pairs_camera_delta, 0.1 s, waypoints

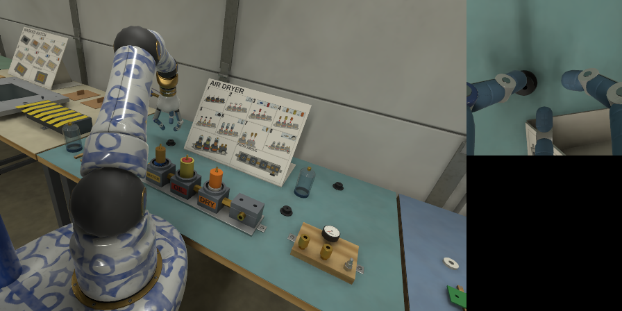R -259 -123 1053, -13 72 68, 85 -27 45, 39, tips 0 -28 146, 24 14 146, -24 14 147. Base. Camera 510, 13 -87 -48

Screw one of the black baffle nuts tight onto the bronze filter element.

position x=+0 y=+0 z=-1 rotation rx=-0.4 ry=-3.6 rz=-3.3 grip=+1 thumb thumb_x=+0 thumb_y=+0 thumb_z=+0 index index_x=+1 index_y=+1 index_z=+0 middle middle_x=+0 middle_y=+0 middle_z=+0 | base forward=+0 left=+0 turn_left=+0.0
